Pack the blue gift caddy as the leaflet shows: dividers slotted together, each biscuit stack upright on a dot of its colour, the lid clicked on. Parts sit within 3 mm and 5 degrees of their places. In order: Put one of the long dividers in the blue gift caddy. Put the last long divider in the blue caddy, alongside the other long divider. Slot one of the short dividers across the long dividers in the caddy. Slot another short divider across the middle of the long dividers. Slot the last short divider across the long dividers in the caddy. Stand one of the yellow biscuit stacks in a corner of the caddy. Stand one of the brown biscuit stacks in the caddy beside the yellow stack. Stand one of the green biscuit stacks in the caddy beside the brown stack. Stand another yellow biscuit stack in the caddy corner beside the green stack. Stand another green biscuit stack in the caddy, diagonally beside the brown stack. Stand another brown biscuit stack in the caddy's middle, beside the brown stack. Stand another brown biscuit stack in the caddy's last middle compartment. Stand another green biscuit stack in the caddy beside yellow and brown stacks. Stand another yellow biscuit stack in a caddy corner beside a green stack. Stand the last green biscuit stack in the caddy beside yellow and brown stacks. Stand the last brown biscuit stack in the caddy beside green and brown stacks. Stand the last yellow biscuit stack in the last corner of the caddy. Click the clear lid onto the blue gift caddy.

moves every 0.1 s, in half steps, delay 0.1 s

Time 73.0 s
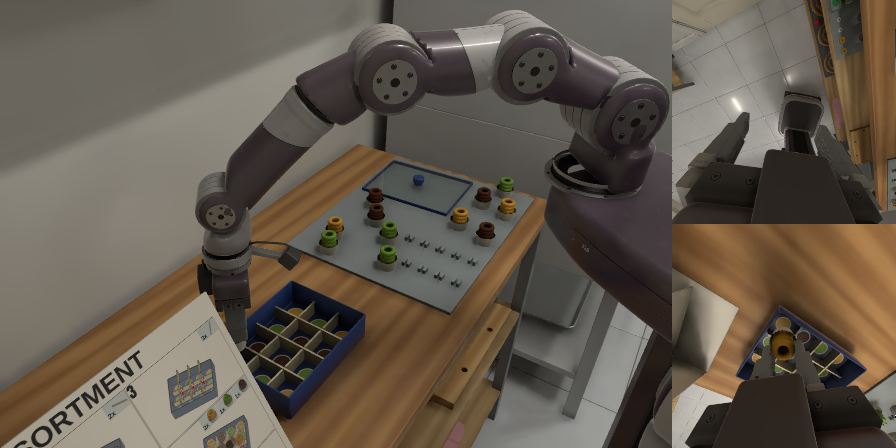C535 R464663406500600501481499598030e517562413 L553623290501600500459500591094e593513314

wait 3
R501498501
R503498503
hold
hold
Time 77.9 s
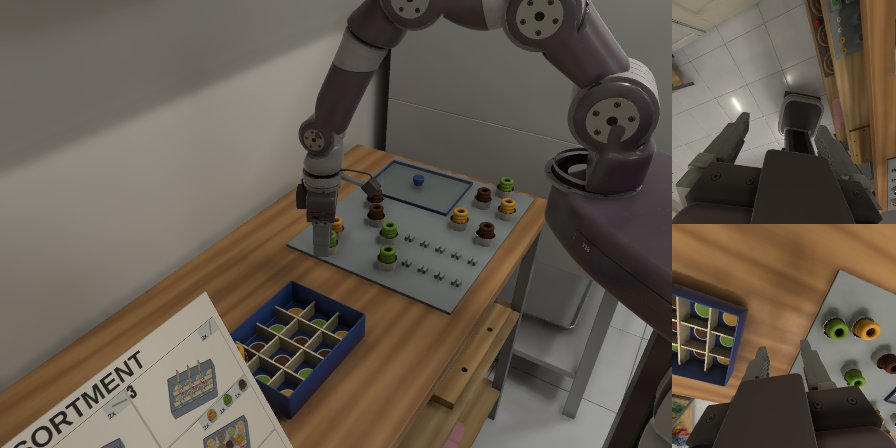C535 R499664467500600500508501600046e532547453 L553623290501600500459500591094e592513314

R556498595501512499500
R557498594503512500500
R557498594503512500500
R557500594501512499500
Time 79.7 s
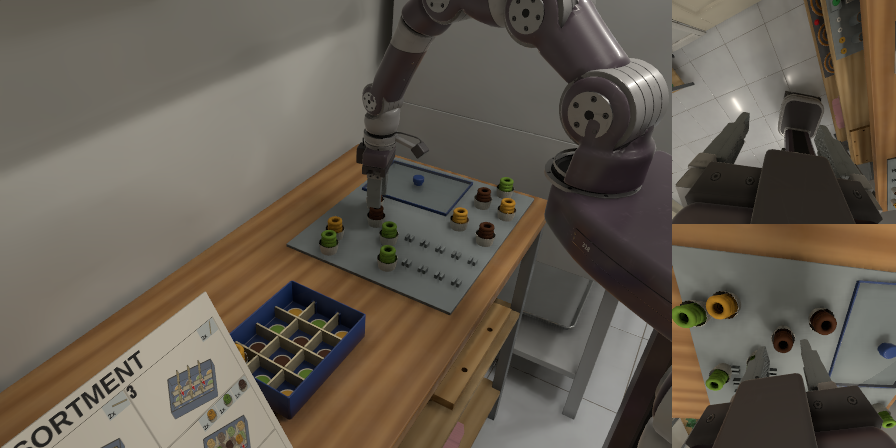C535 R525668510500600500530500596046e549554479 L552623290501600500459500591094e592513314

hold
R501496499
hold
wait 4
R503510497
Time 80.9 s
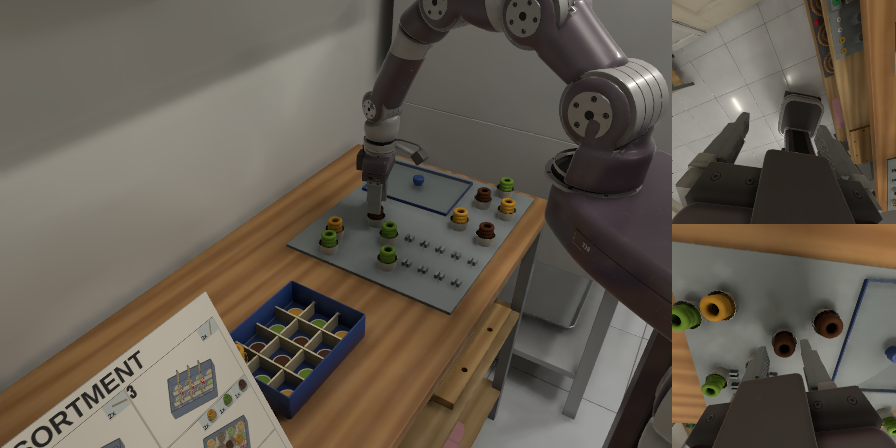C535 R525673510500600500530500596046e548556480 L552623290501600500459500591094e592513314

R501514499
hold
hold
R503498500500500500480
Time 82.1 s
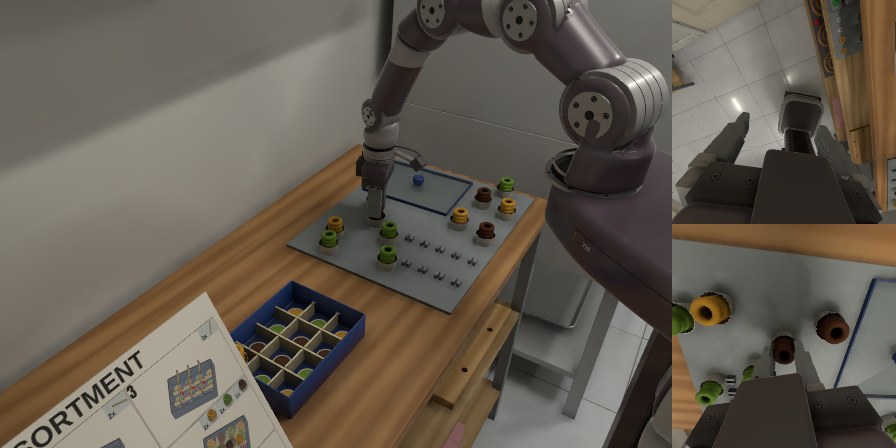C535 R525676510500600500530500596030e547560480 L553623290501600500459500591094e592513314

R501468499
R503454500
R502446496
R492440480
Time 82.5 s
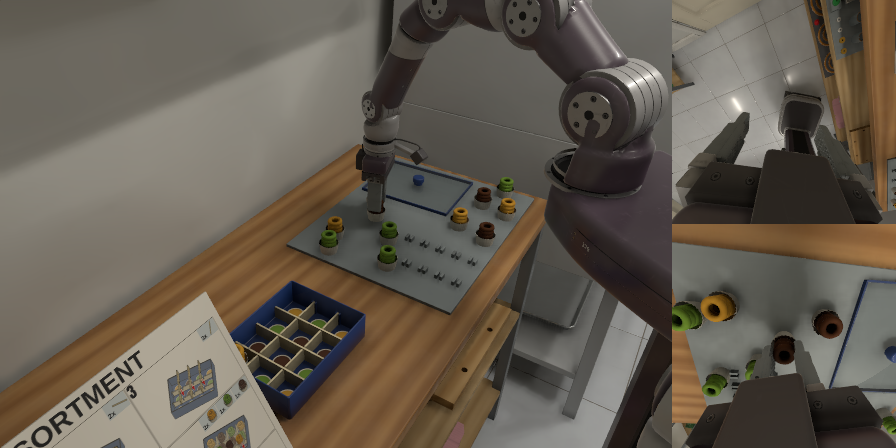C535 R525669510500600500530500596030e549553479 L552623290501600500459500591094e592513314

R480440461
R464456438
R452474416
R445490406
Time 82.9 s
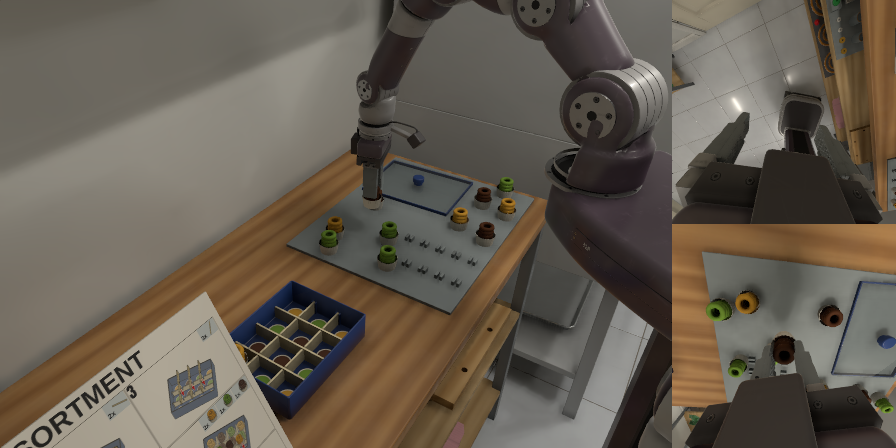C535 R520659503500600500530499596030e547545473 L553623290501600500459500591094e592513314

R446496403499502501500
R445498403
R445498403
R445498403
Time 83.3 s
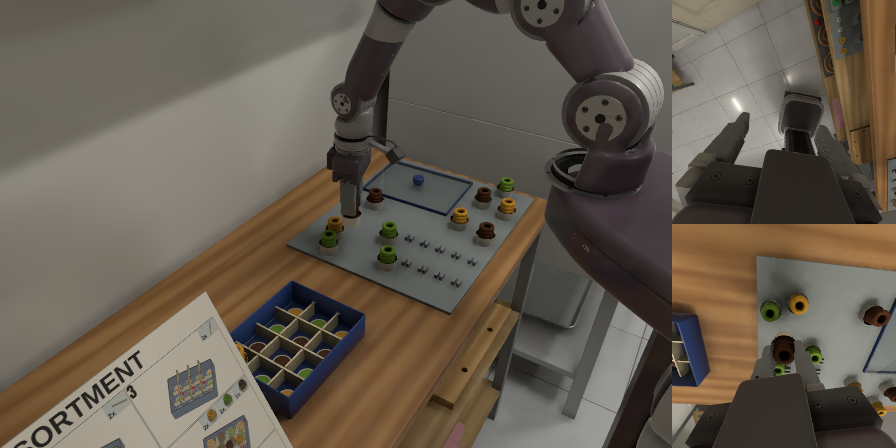C535 R508658483501600501531499595030e539542461 L552623290501600500459500591094e592513314

R445498403
R444498405
R444498405
R445498403499502501500
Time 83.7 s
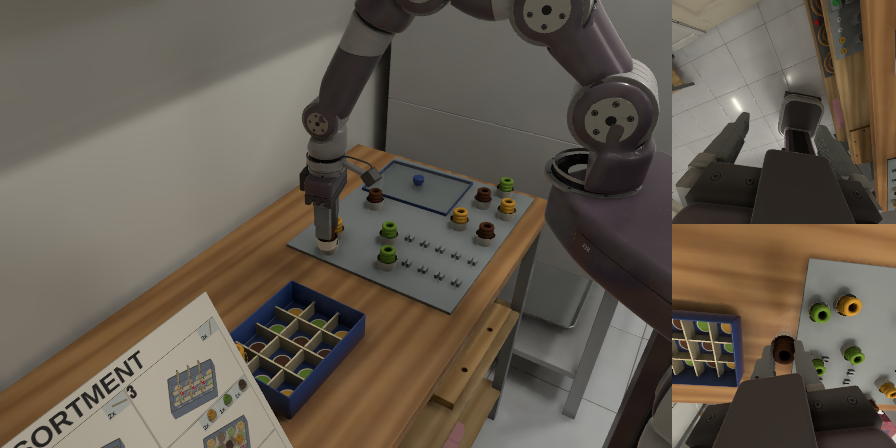C535 R495658461501600501531499595030e530543445 L552623290501600500459500591094e592513314

R445498403
R444498402
R444500402
R445502403
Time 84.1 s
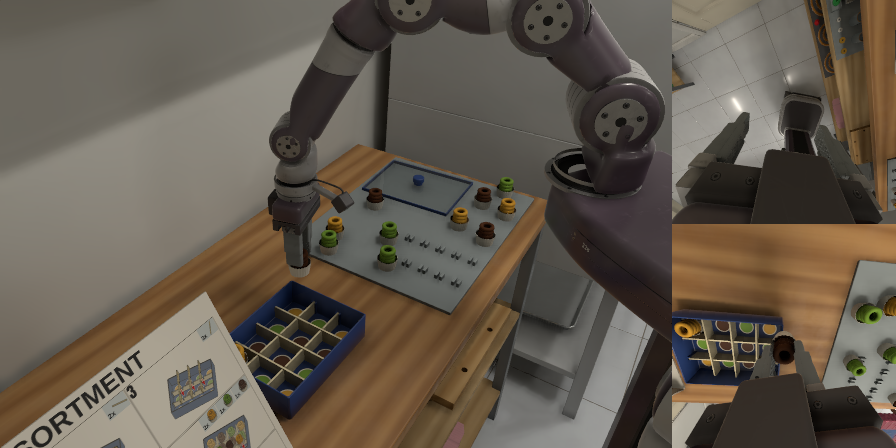C535 R483658441501600501531499595030e524547432 L553623290501600500459500591094e592513314

R447506408
R452512416497502503500
R460518431
R472518452
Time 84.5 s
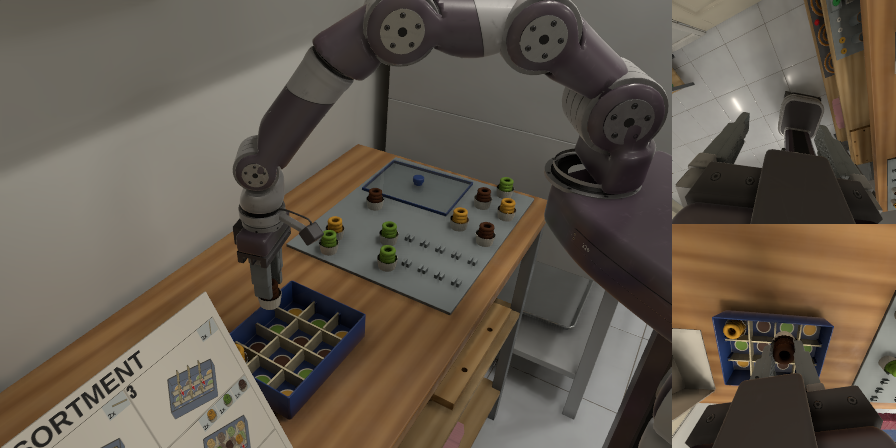C535 R472660423500600501532499595030e520554422 L552623290501600500459500591094e592513314

R483516470
R493510484
hold
hold
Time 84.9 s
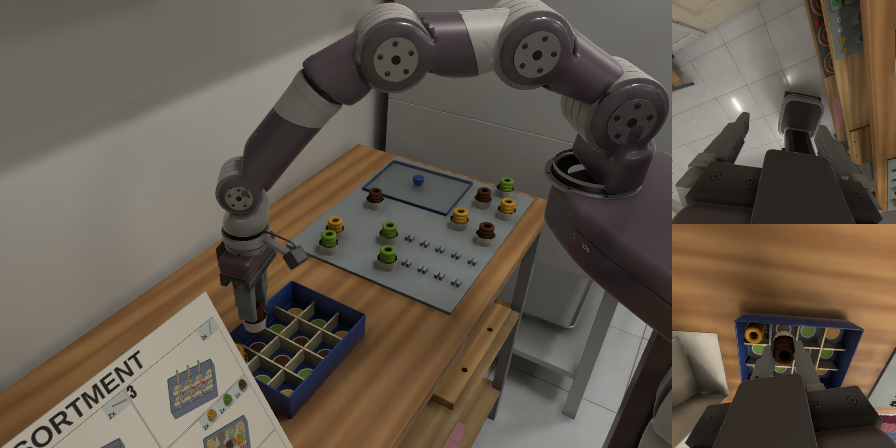C535 R469663417500600500532500595030e519557419 L553623290501600500459500591094e592513314

hold
hold
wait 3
R503504500
R503512500
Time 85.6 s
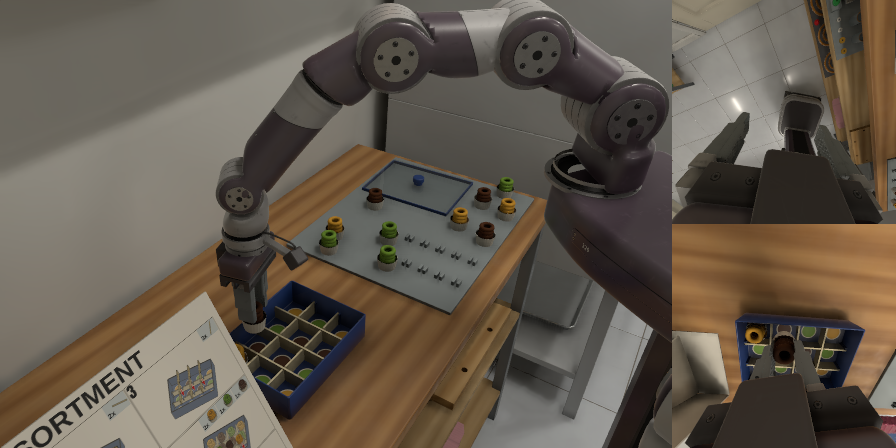C535 R469663417500600500532500595030e519558419 L553623290501600500459500591094e592513314

R503528500
R501542501
R501546501
R503542500
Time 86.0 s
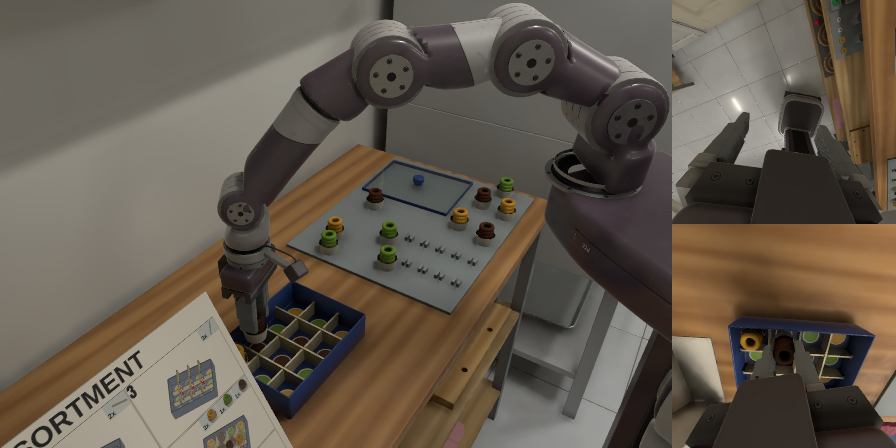C535 R469670417500600500532500595030e518562419 L553623290501600500459500591094e592513314

R503534500
R503524500
R503510500
hold
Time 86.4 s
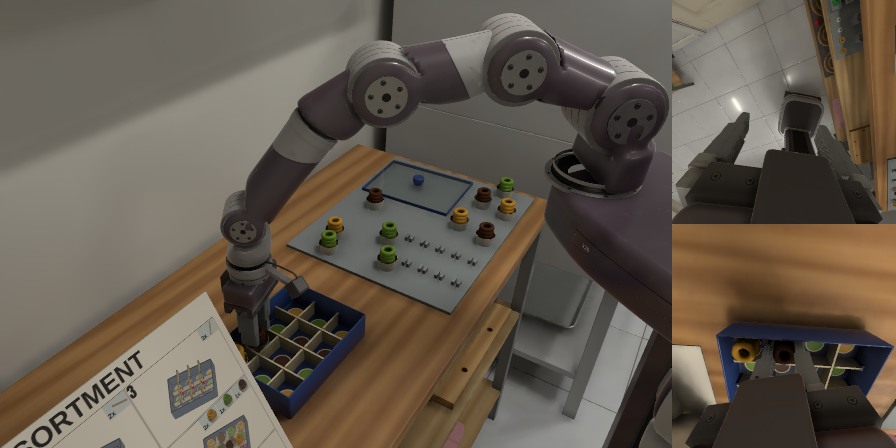C535 R469677417500600500532500595030e517569419 L553623290501600500459500591094e592513314

R503504500
hold
R503504500500500500510
R503504500500500500507
hold
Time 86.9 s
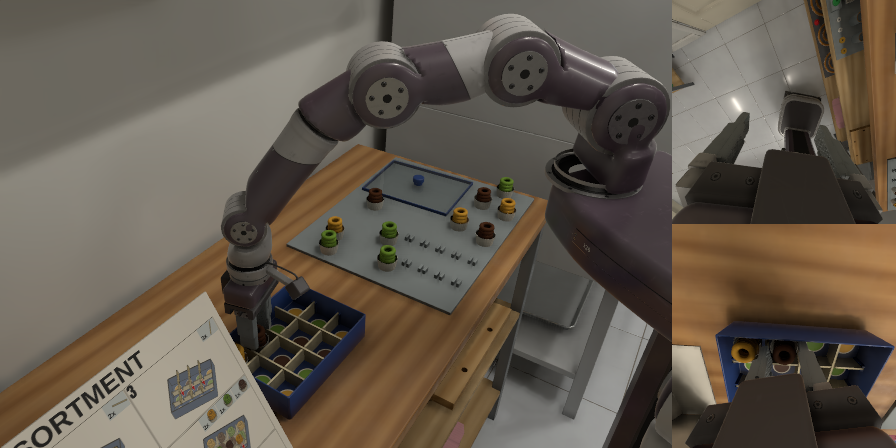C535 R469677417500600500532500595040e517570419 L553623290501600500459500591094e592513314

hold
hold
hold
hold
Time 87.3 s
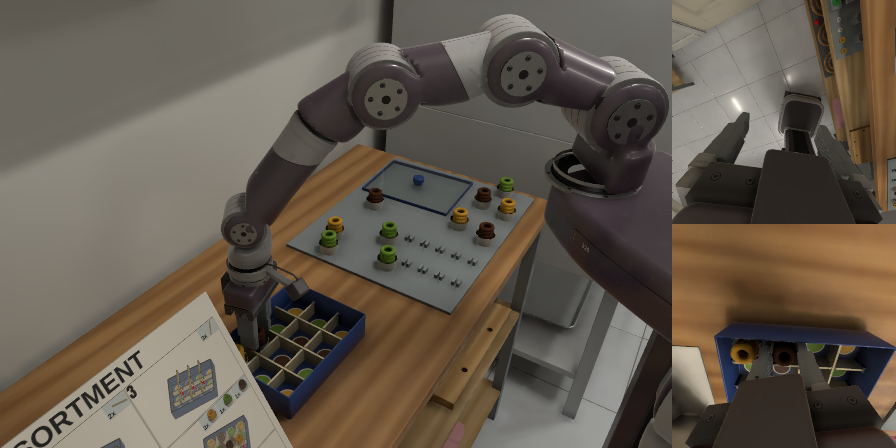C535 R469677417500600500532500595037e517569419 L553623290501600500459500591094e592513314

hold
R503484500
R503468500
R503454500
R504448504500500500509
